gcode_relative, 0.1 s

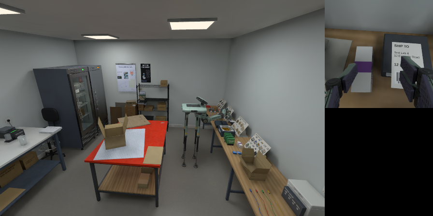R 883 414 943, 63 2 -77, 4 -100 1, 70. Base. Camera -387 -2792 2255, -8 94 -33, 100 8 0

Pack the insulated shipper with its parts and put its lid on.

G91 G1 X6.0 Y12.8 Z-1.4 A0.2 B0.0 C0.1 S70.4
